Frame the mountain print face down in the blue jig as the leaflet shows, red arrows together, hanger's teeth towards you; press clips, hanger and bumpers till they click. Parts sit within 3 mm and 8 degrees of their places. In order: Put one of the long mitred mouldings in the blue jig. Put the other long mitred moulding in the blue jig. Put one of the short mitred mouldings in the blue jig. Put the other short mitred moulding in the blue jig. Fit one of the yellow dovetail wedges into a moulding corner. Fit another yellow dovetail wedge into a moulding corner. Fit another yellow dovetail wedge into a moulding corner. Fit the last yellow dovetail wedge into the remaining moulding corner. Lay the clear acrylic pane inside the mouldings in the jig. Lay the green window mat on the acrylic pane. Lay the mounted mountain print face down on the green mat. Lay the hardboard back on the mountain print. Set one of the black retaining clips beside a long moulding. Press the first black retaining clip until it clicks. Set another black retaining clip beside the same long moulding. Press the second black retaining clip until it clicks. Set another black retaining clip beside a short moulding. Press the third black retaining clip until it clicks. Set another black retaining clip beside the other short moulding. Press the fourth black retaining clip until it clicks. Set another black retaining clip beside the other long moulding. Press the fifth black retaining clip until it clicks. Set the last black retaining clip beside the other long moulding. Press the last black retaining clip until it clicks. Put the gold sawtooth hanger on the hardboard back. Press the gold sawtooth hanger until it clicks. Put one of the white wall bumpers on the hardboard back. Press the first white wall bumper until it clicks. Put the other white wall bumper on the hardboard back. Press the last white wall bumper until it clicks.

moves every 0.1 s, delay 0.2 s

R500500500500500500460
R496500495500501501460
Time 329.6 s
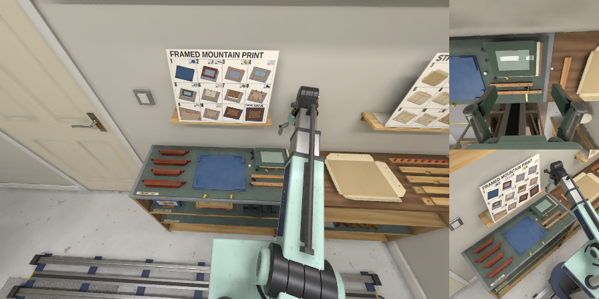C550 R585647402500600500600500497096e578595378 E502550

R490501486500502501460
R478502474500504503461
R466503462500506504500
R452506457500508506500
R441510459499510508500
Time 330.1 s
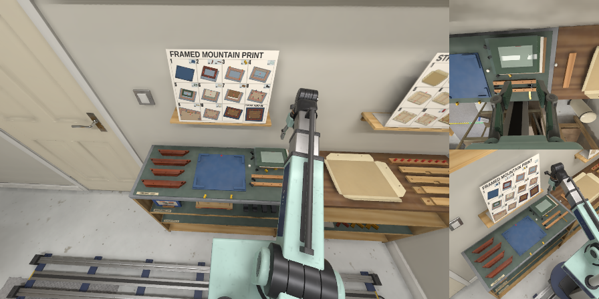C550 R579647395497600500600503493048e574596371 E502550

R432514468499513510500
R427517480498514511500
R424519489498515512500
R423521495497515512500
R422521497497515512500
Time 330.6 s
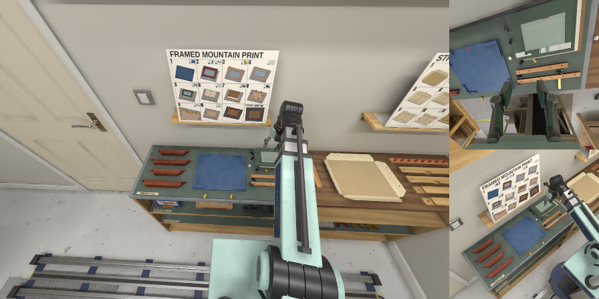C550 R551653382485599500596515475048e557602358 E502550

R422521498496516513500
R422521498496516513500
R422521498495517513500
R422521498494517513500
R422521498493518513500
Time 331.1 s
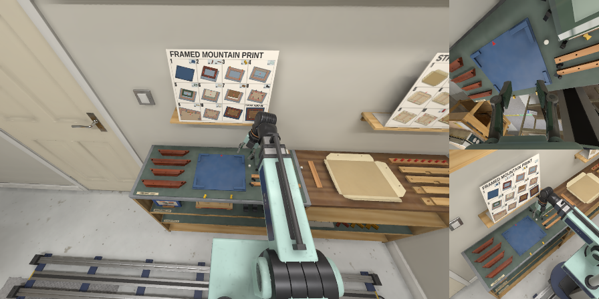C550 R518662380468595500583528453048e538611355 E502550

R422521499493518513500
R422521499492519514500
R422521498491519514500
R423520498489519513500
R423520498488520513500
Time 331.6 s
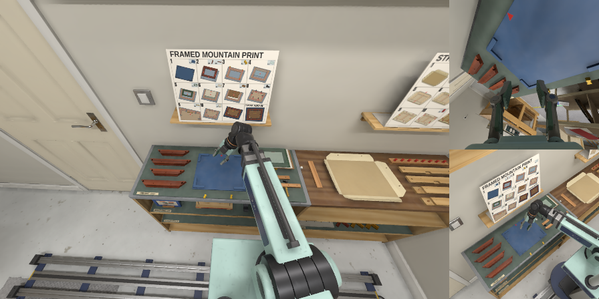C550 R485672379451587501562535429048e519622354 E502550

R422521499487520513500
R422521499486520513500
R422521499485520513500
R423522503484520512500
R424522510483520512500
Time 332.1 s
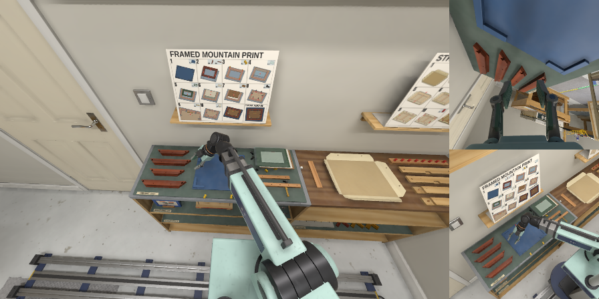C550 R452680377437577501533527409048e499634354 E502550

R429523521483519511500
R436523531485517510500
R448521537487514509500
R460517538490511507500
R473513533493508505500
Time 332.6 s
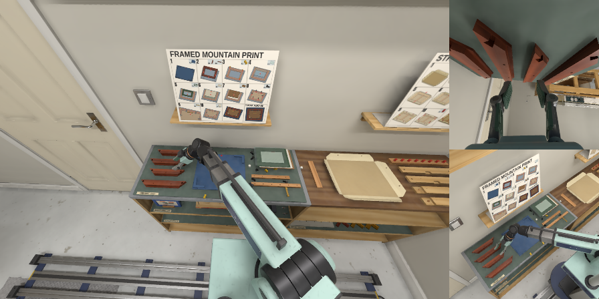C550 R424690385426568501505508400048e478647363 E502550

R483509525495505503500
R491505515
hold
hold
hold
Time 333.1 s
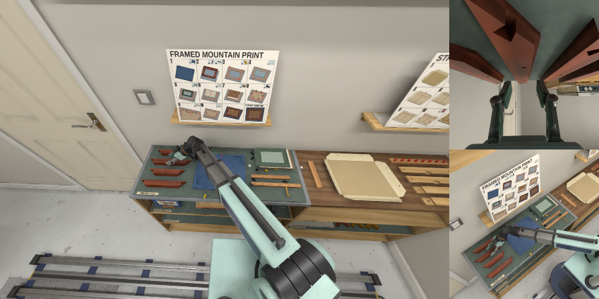C550 R416693394423564502497500400048e472652372 E502550

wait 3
R500505501500501500500
R500509502
R500513503
R500514502
R500511501
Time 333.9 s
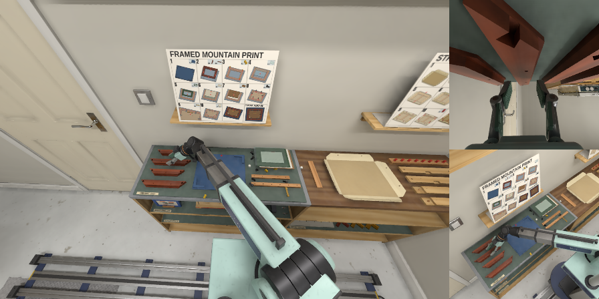C550 R416696395423564503496500400048e472654373 E502550

hold
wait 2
R500500500500500500460
R500500500500500500460
R500500500500500500460
R500500500500500500460
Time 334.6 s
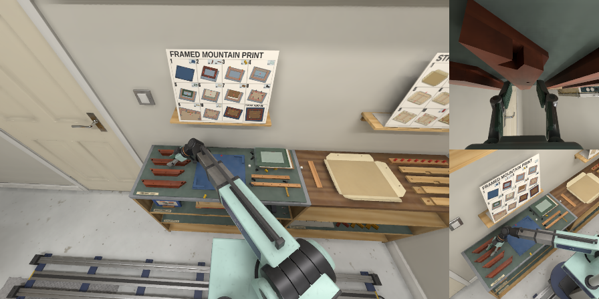C550 R416698395423564503496500400048e472656373 E502550

R500500500500500500470
hold
R501498500
R502490500
R506481501
R521474502
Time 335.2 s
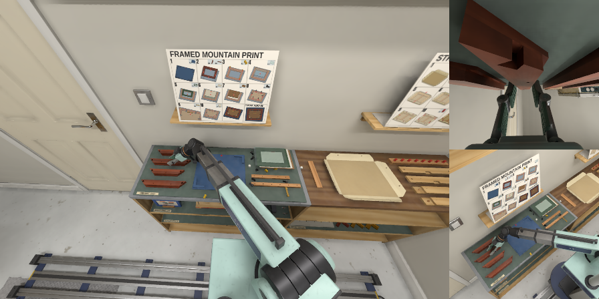C550 R416698395423564503496500400030e472655373 E502550

R540472503
R557476504
R568483504
R572491505
R574496505
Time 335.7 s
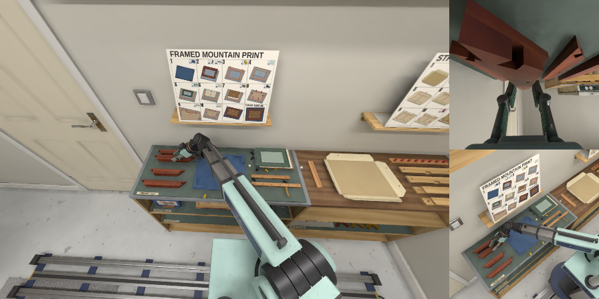C550 R430688397423564503496500400030e487647373 E502550

R574499505
R575500505
R575501506
R574502506
R571506506
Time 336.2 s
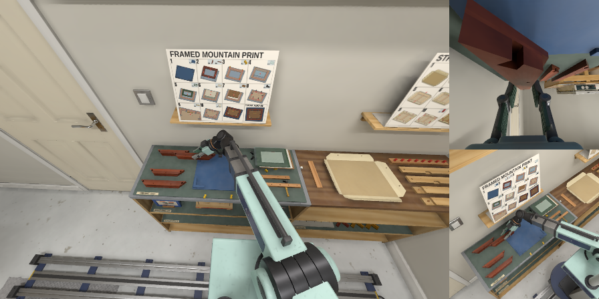C550 R462686399423564503496500400030e514646374 E502550

R565511505
R555514504
R544515503
R531512502
R520509502
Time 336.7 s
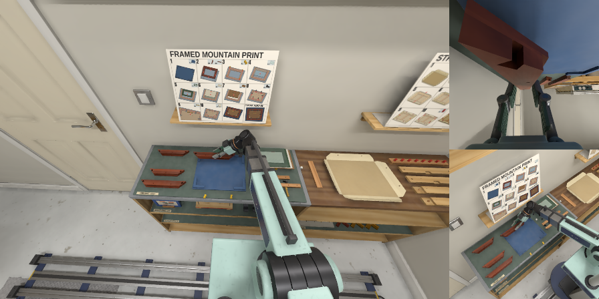C550 R489690401423564503496500400030e536649375 E502550

R511505501
hold
hold
hold
hold
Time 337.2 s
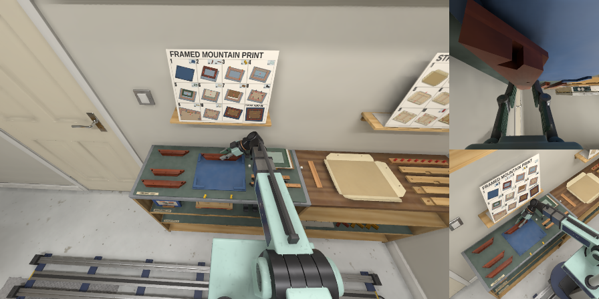C550 R496693402423564503496500400030e541651376 E502550

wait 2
R500500500500500498500
R501501500500500497500
R501503500500500497500
R500504500
R498504500
R497504500
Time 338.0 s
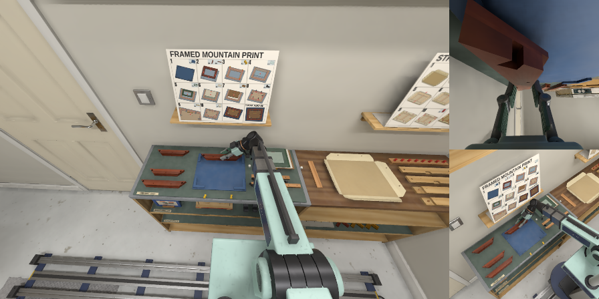C550 R497693402425566503496500400030e540650376 E502550

R498504501500500501500
R499506502500500503500
R500507502500500503500
R501507501
hold
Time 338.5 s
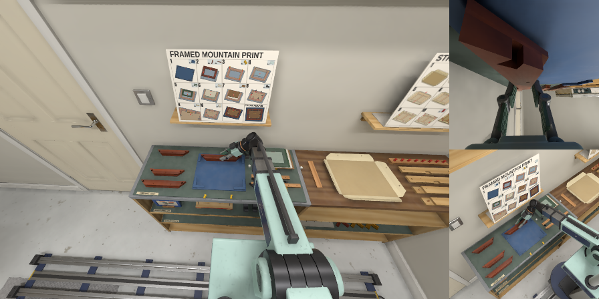C550 R496696402424564502497500400030e540653377 E502550

hold
hold
R500502500500500500517
hold
hold
hold
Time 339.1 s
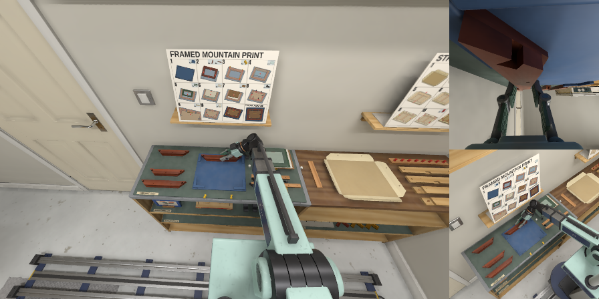C550 R496697402424564503496500400035e540654377 E502550

R499494499
R498484498
R486478492499501498500
R467477482497502496500
R447483472497503493500
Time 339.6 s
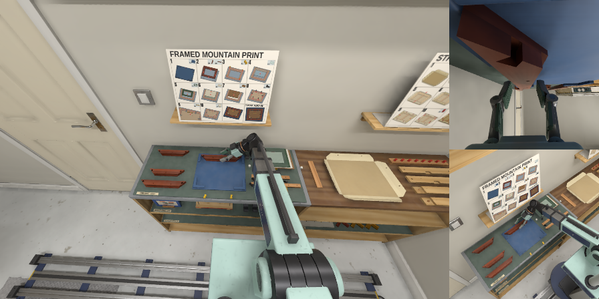C550 R496694402424564503496500400047e539650376 E502550

R434490466497502491500
R429496462498502490500
R427500462498501490500
R426501461499501490500
R426502461500500489500
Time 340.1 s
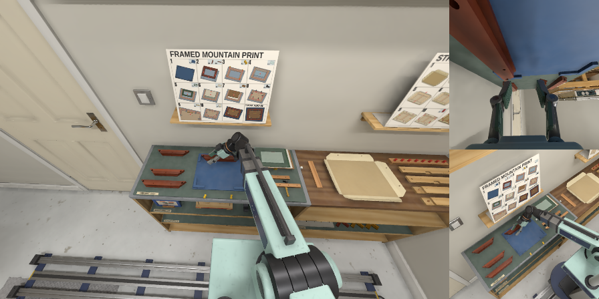C550 R472689389432573502493497400047e514642363 E502550

R426503461500499489500
R426503461501498490500
R427503462501498490500
R429504462501498490500
R435506466501498491500
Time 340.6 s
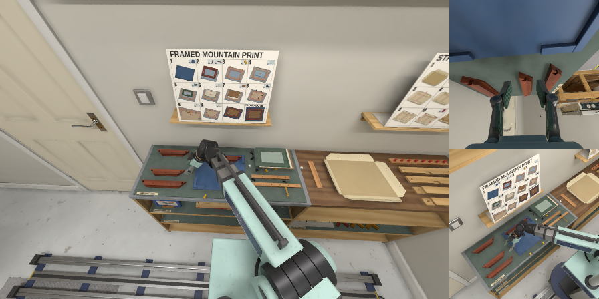C550 R441690373445583502493498400047e482639349 E502550

R445508470500498493500
R458508477500498495500
R471507484500499496500
R483505491
hold
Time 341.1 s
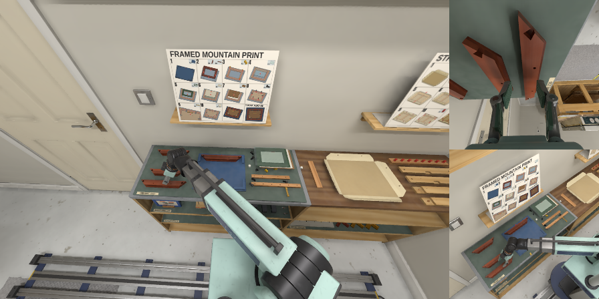C550 R417693360455589502496500400047e459639340 E502550

R497501499
hold
hold
hold
hold
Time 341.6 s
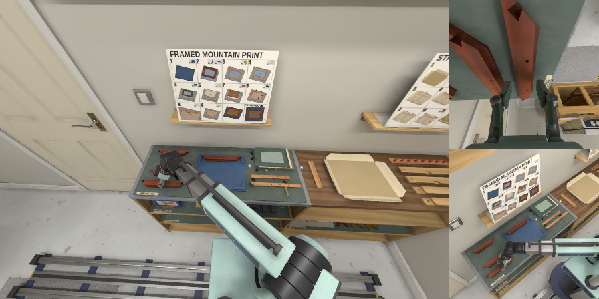C550 R413693358456590502496500400047e456639340 E502550

hold
R500506500
R500512500
R500514500
R499512500
R500507500
hold
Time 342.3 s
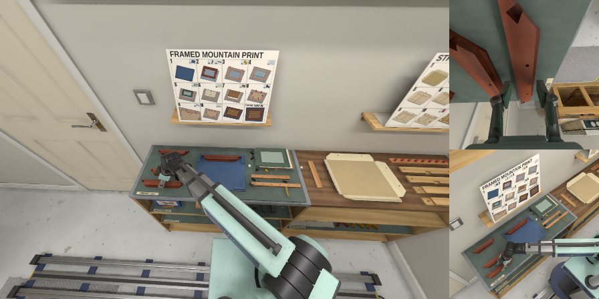C550 R413697358456590502496500400047e456642340 E502550

hold
R500501500
hold
hold
R500500500500500500460
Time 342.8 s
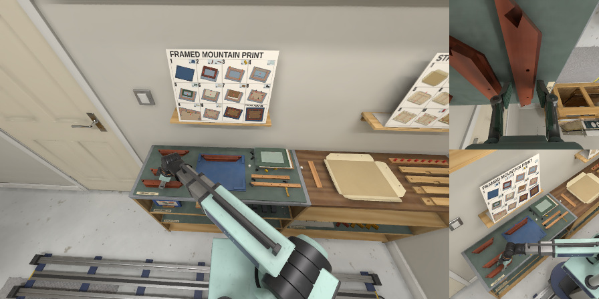C550 R413699358456590502496500400047e456643340 E502550

R500500500500500500460
R500500500500500500460
R500500500500500500462
R500500500
hold
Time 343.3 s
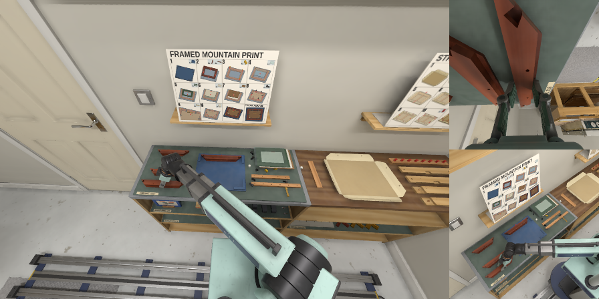C550 R413699358456590502496500400030e456643340 E502550

R500495500500499500500
R501485500
R507476499497492499500
R517470498492480497500
R527472498491468496500
R533480498495460496500
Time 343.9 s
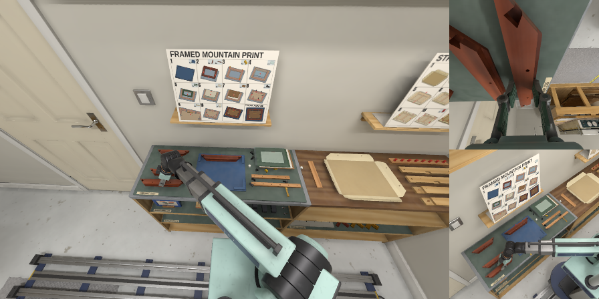C550 R415692358457590495505497400030e457638343 E502550

R537488499502456496500
R538495499508454497500
R538498499510453498500
R538500499510453498500
R538500500509453498500
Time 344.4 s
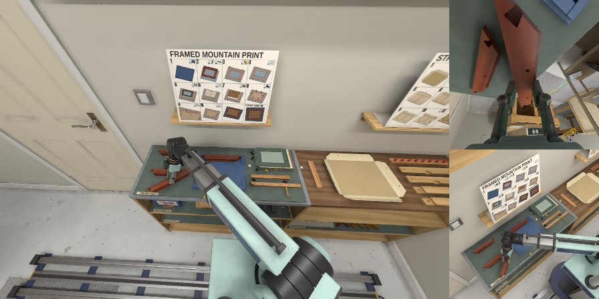C550 R430687357473593476562498422030e462632352 E502550

R538500500508453498500
R538500500506453498500
R538500500504453498500
R538500500502452498500
R539500500500452498500
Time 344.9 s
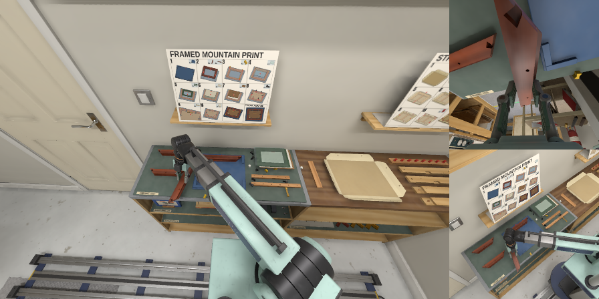C550 R447687357493596474598502479030e466630352 E502550

R539499500498452499500
R539499500496453499500
R539499499494453498500
R540500499493453498500
R540500500491453498500
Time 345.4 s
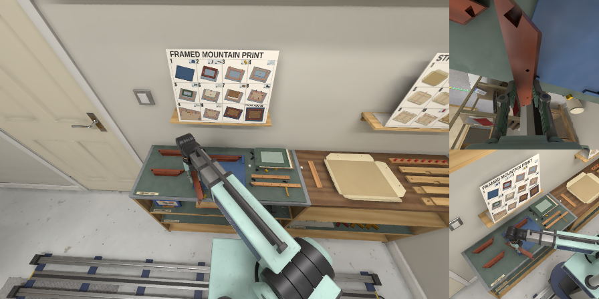C550 R463687357513595473588501547030e471631353 E502550

R540500500489453499500
R540502500490455497500
R539505500494456496500
R535510501499460495500
R530513501504466495500
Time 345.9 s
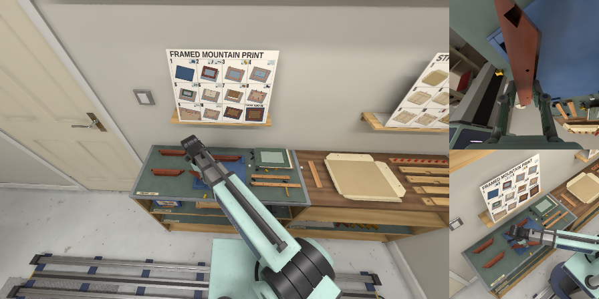C550 R480687357533591477540509591030e476633350 E502550

R522514501506475495500
R515511501507483497500
R509506501505490498500
R504503501
hold
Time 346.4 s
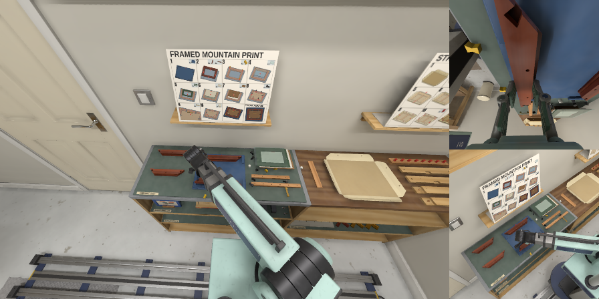C550 R490692358544590497505501600030e480638340 E502550

hold
R500500500
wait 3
R500500500500500503500
R500500500500500505500
R500502500
R500505500
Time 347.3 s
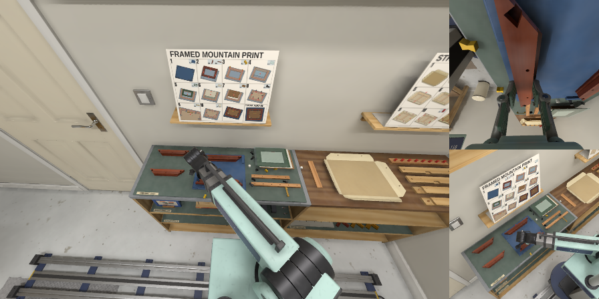C550 R490693358543590498504500600030e481638339 E502550

R502505501
R503504500
R503503499500500499500
R501505498500500497500
R500506498
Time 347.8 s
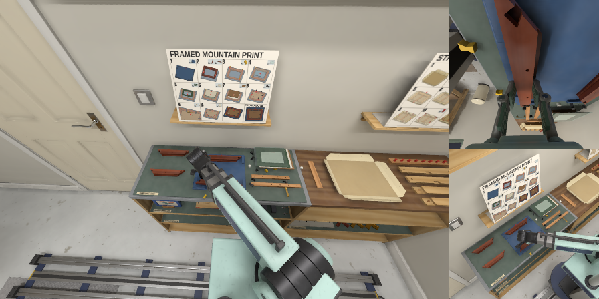C550 R491694358540592498504500600030e482639339 E502550

R499507499
R499505499500500499500
hold
hold
hold
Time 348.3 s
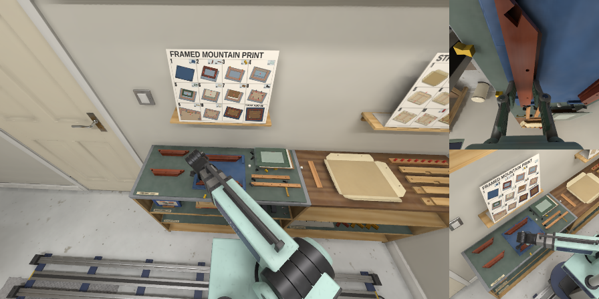C550 R490696358543590498504500600030e480641339 E502550

R500500500500500500517
hold
hold
hold
hold
hold
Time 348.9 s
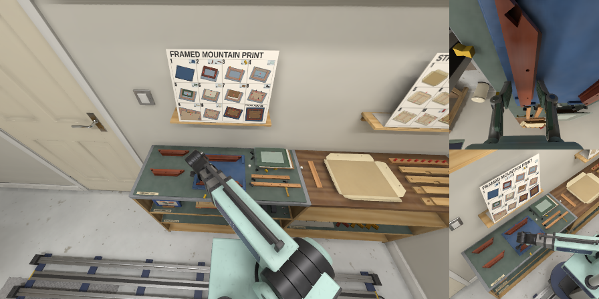C550 R490696358543590498504500600047e480641339 E502550

R499495500
R498485501501500500500
R487478510507500501500
R470478525518499502500
R451484539522499504500
R439491547518499505500
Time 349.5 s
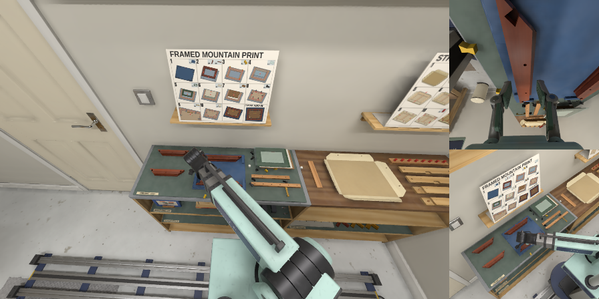C550 R486691361542590505504492600048e477636338 E502550

R434497550511498506500
R432501552505498506500
R432503551502498506500
R432503551501498507500
R432503551501498507500
